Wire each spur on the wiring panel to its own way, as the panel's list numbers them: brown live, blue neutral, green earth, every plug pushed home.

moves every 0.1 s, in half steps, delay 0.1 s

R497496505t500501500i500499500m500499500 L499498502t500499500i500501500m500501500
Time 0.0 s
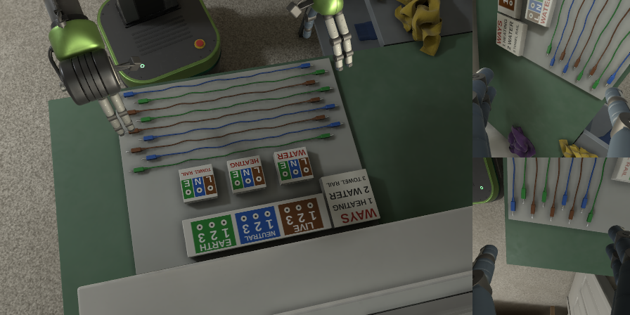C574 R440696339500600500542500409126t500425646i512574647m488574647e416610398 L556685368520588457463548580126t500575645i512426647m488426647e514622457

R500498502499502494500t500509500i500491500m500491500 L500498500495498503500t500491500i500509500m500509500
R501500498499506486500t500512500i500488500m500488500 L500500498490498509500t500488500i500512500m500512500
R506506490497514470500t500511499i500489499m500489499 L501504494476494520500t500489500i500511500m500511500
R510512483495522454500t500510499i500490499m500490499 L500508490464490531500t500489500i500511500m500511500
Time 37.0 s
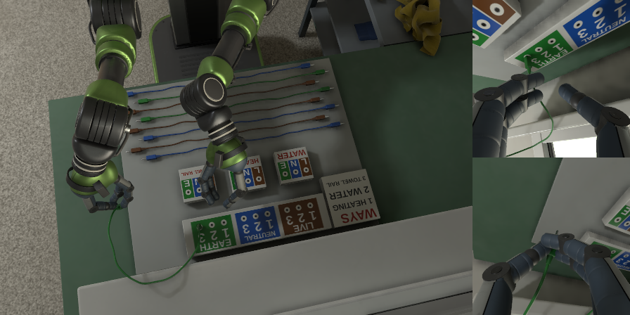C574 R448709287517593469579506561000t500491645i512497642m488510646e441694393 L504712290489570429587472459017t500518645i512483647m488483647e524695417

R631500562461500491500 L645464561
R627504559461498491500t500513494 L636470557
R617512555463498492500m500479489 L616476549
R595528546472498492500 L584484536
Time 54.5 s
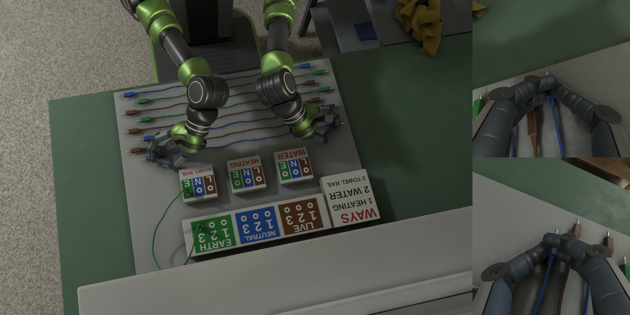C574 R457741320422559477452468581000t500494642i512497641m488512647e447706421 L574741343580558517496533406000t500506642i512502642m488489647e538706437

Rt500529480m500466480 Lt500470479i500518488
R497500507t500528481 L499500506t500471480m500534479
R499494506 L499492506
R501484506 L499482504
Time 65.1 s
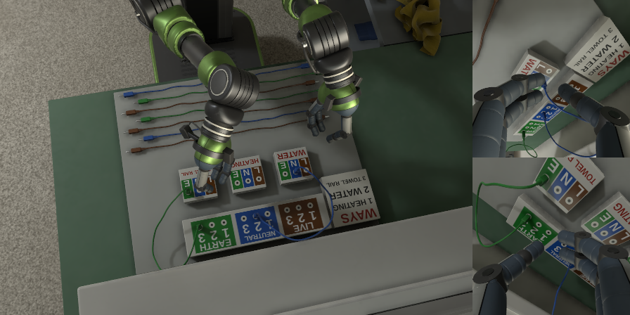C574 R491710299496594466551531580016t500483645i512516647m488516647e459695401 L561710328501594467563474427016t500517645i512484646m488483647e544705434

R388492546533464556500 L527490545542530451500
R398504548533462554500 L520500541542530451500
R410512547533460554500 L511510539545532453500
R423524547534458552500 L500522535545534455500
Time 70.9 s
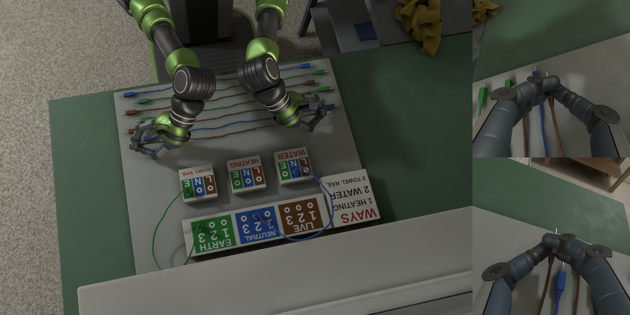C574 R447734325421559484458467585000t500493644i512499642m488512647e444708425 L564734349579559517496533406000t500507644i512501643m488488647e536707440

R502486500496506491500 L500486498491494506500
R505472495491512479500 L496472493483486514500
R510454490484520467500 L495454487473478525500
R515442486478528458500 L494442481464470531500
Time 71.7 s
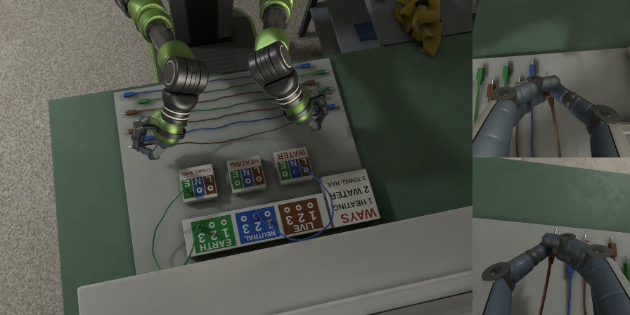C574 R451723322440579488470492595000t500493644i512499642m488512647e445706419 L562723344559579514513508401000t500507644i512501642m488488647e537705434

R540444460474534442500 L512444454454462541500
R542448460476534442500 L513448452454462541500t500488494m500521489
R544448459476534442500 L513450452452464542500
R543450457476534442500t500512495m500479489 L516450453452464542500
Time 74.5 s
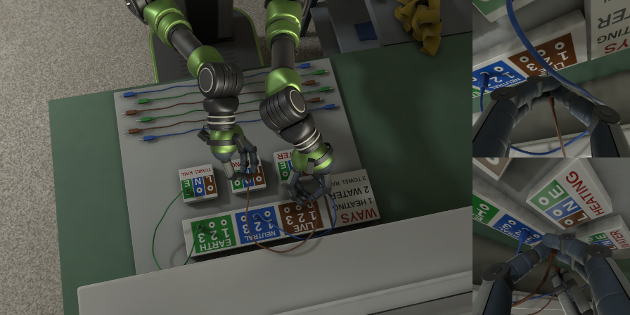C574 R515725306543579456548521585000t500492644i512499642m488511646e453704415 L550724290504579438595479478000t500507644i512501642m488488647e538695415

R530514507 L530520507
R530506507 L531510509
R522504507 L522504507
R513500505 L513500505
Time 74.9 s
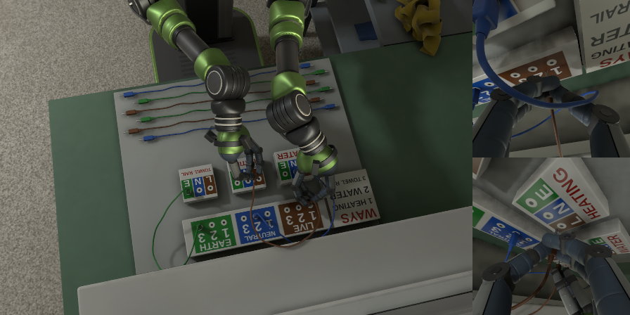C574 R519728306543579456548521585000t500492644i512499642m488511646e454703415 L555728291503579438595479478000t500506644i512501643m488488648e539696416

hold
hold
hold
R500498502 L500498502
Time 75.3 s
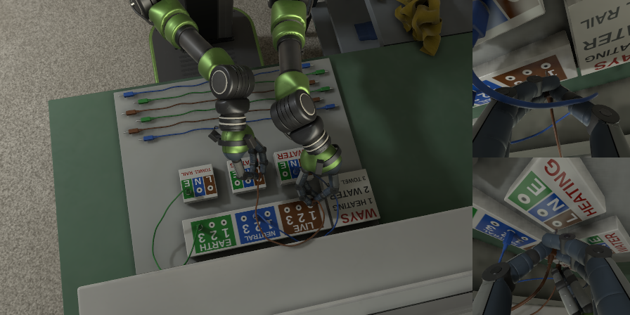C574 R521728307543579456548521585000t500492644i512499642m488511646e455703415 L556728291503579438595479478000t500506644i512501643m488488648e540696416

hold
hold
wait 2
R498502500 L500502502
R498506500 L499504502
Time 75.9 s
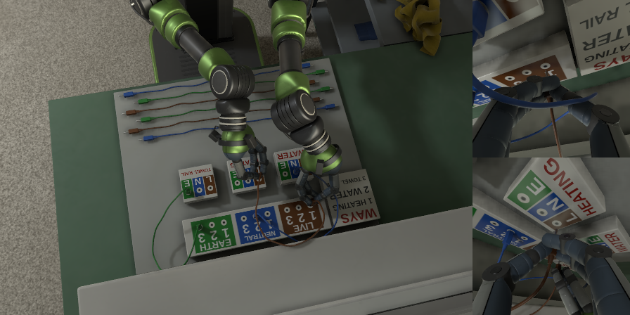C574 R521728307543579456548521585000t500492644i512499642m488511646e455703415 L556728291504579438595479478000t500506644i512501643m488488648e540696416

R496510501 L499508502
R499512502t500511496m500477488 L499508502
R499510502 L500508502
R500508502 L500508502
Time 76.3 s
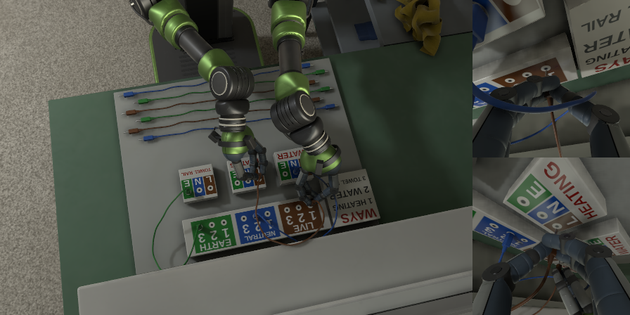C574 R520729307543579456548521585000t500492645i512498642m488511646e455703415 L556729291503579438595479478000t500506644i512501643m488488648e540696416

R500508502 L502506501
R500508502 L502506500
R500508502t500514493i500495497m500477487
Rt500518491i500493496m500475486
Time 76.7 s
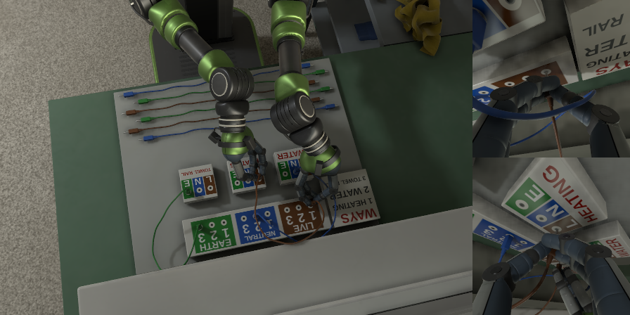C574 R521730307543579456548521585000t500491645i512498642m488510646e454703415 L556730291503578438595479478000t500506644i512501643m488488648e540696416

Rt500522488i500490494m500472483
Rt500525485i500488492m500470481 L500502502
Rt500528483i500486491m500467479 Lt500482489i500508496m500522490
R502500501t500530480i500484489m500465476 Lt500478487i500511494m500525488
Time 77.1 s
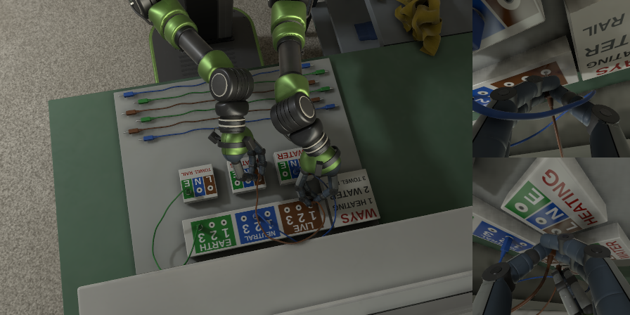C574 R520731307543579456548521585000t500492644i512496641m488510646e454703415 L556731291503578438595479478000t500506644i512501643m488488648e540696416

Lt500474482i500515491m500529484
R502504501i500485490m500464476 L500506502t500471479i500517489m500532482
R502508501t500529482 L502510500t500469477i500518488m500535480
R502514501 L502516501
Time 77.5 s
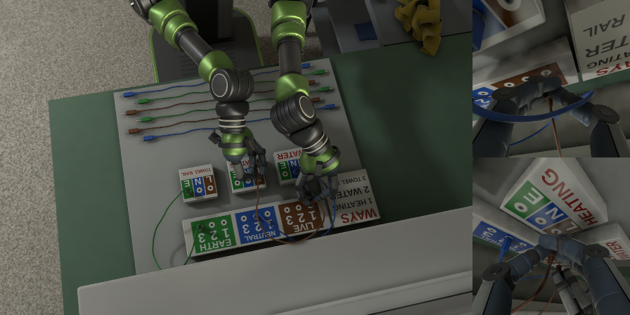C574 R521731307543579456548521585000t500493644i512495640m488510646e455703415 L556731291503578438595479478000t500505642i512503641m488487647e540696416

R502520501 L502522501
R502526501 L502528501
R500530500 L502530501
R500532500 L502534501
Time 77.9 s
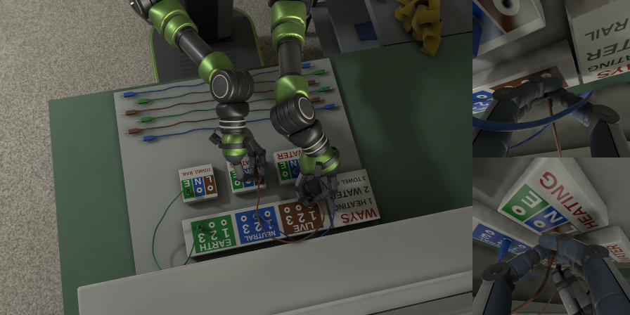C574 R521733307544578456548521585000t500493644i512495640m488510646e455703415 L556732291503578437595479479000t500504642i512504641m488487647e540696416

R500530498 L504538501
R500528498 L504536501
R497526497t500533475m500469483
R498518499 L504518501
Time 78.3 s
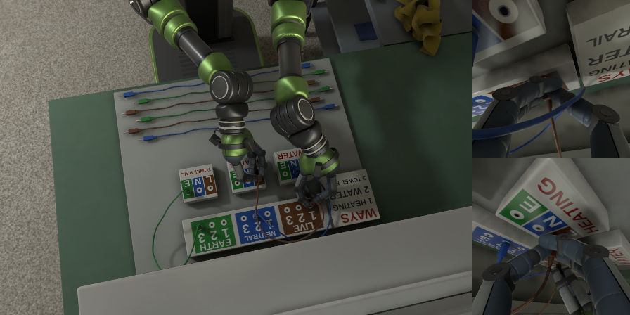C574 R521734307544578455548522585000t500493643i512495640m488510646e454703415 L557734291503577437595479479000t500504641i512504641m488487648e540695416

R500510498 L502508501
R500508500t500531477 L502506501
hold
R499508502 L501506504
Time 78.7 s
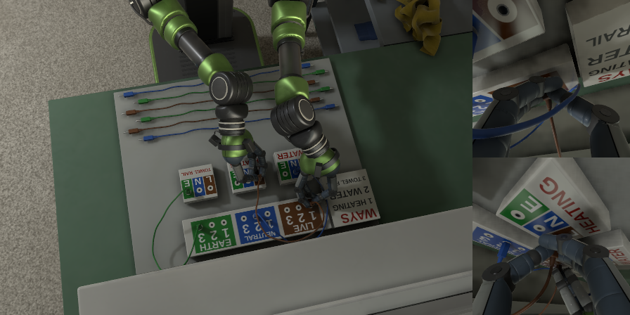C574 R521734306544578456548521585000t500495642i512495640m488512647e454703415 L557734291503578437595479479000t500504641i512504641m488487648e540696416

hold
R499508502
hold
Rt500524485i500489493m500474487 Lt500471479m500535480
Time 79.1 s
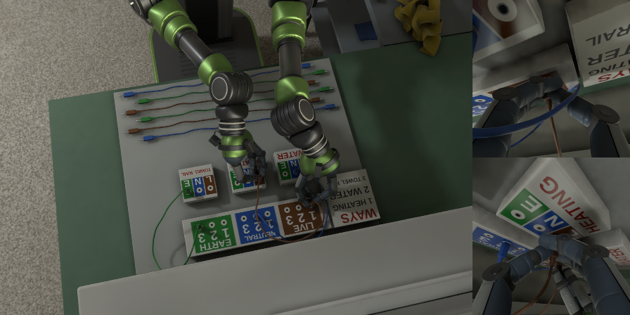C574 R521734306544578456548521585000t500495642i512495640m488512647e454703415 L557734291503578438595479478000t500504641i512504641m488487648e540696416

R499504502t500509496i500496498m500490497 L500502502t500479487i500509495m500528486
R499500502t500499500i500501500m500501500 L499500502t500496498i500494502m500512494
R499498502t500498500i500502500m500502500 L497498503t500509503i500484505m500501498
Ri500502500m500502500 L497498503t500511504i500485505m500500499
R499494504t500501499 L497494505t500512504m500501499
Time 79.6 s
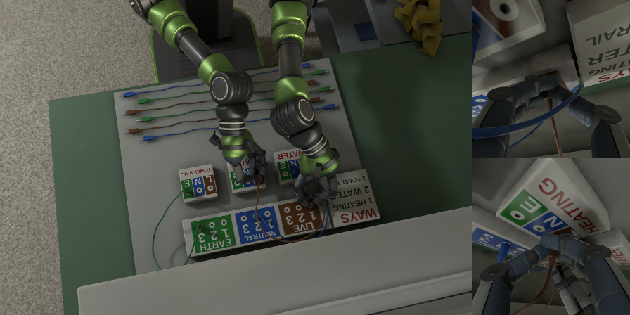C574 R521734306544579457548521585000t500492643i512497641m488515647e454703415 L556734291503578438595479478004t500510644i512494644m488486647e540696416

R497490507t500499499i500503500m500503499 L498490509t500509502i500489502m500498499
R494484510t500495501i500513503m500503499 L497486513t500504500i500489502
R492478510t500492502i500516505 L497480515i500490502
R489472513500500502500i500515505m500499500 L498470517i500494501m500499500
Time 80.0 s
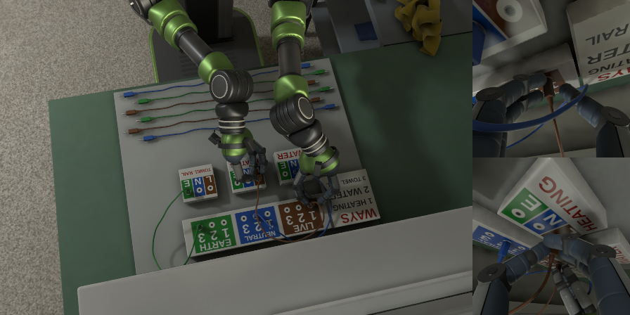C574 R520732307543579456548521585008t500488643i512507643m488518646e454704416 L556732292504579438595479478018t500518645i512483647m488484646e540697417

R487462513501500504500t500495502i500509503m500499500 L498460519503502497500i500499500
R483444516501496514500i500505502 L497442523510506491500i500502499
R480426521503492524500 L498426527519512485500
R470414523507486537500 L500414535530520477500i500502500
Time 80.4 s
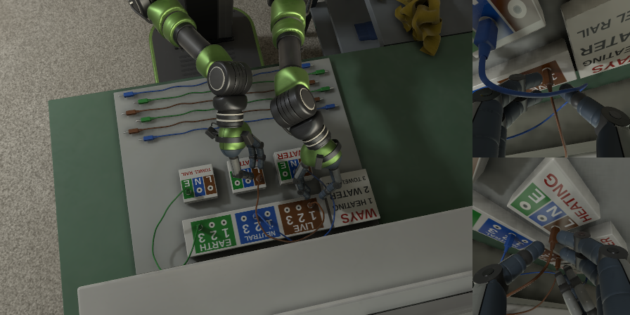C574 R518726309541581457546522586016t500483645i512515646m488517646e454704417 L556726295504580440594477476018t500518645i512482647m488483646e540697418

R461412525509482549500 L504412542538526471500
R445426529513478557500 L506426554546532467500
R429444531514476562500 L513444565549534464500
R417462533517474566500 L515462575551536464500
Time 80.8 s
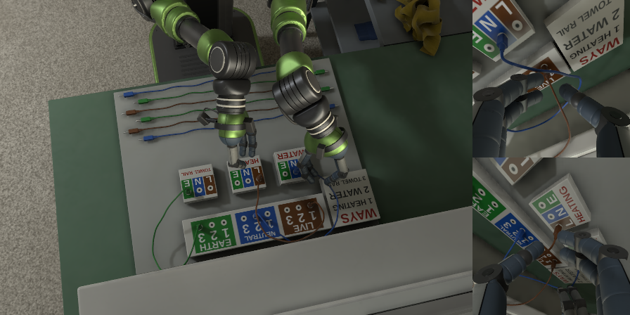C574 R510713314519592466529528592017t500483645i512516646m488517646e457701413 L557713303512591459584469455018t500518645i512483647m488483646e539696416

R410472535518472568500 L518474580553538463500
R406480536518472568500 L519480582553538463500
R406484536518472568500 L519484584555538463500
R403494535520472567500 L519488584553538463500
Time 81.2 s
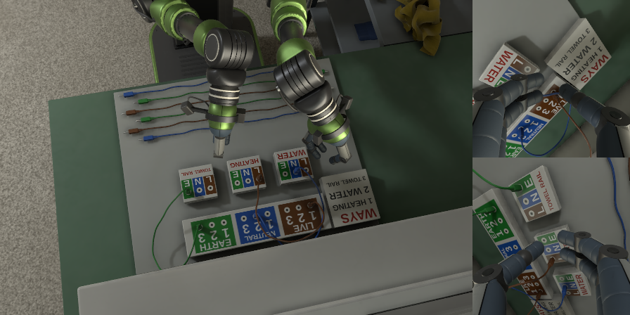C574 R495710319489596475505525597017t500483645i512516646m488517646e457701412 L560710316524595482566470431018t500518645i512483647m488483646e539697417

R401504535520470567500 L519494584553540463500
R400522537524468566500 L522506585553540463500
R398534538525468564500 L522518587553542463500
R398546538527468564500 L520530588551542464500
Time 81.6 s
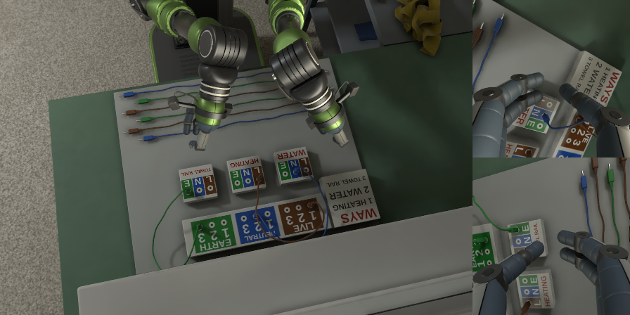C574 R481711324463591481484514598017t500483645i512516646m488517646e455702414 L564709328539592500547480414018t500518645i512483647m488483646e538698420

R398552538528468561500 L521540590552544466500
R400558537528468561500 L521546590550544468500
R406560536528468557500 L521550590550544468500
R421566531524470552500 L520552588550544468500
